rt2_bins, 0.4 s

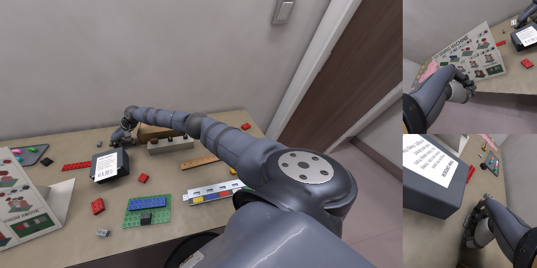R 699 -54 -4, 0 0 -100, 52 85 0, 24, tips 16 20 106, 16 74 107, 6 43 75, -10 40 66, -21 39 60. L 397 360 266, 0 0 -100, -100 0 0, 0, tips 15 -41 124, 23 -50 125, 6 -49 125, -10 -41 60, -22 -40 55. Base. Head -42 46. Camera 110 -54 550, 52 -47 -72, -67 -74 0

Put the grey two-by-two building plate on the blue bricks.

0 128 128 128 128 128 128 211 128 129 128 129 123 128 128 128 128 128 128 128 128 128 128 128 128 128 128 128 128 255 128 128 128 128 128 128 128 128 128 128 128 128 128 128 128 128 128 128 128 128
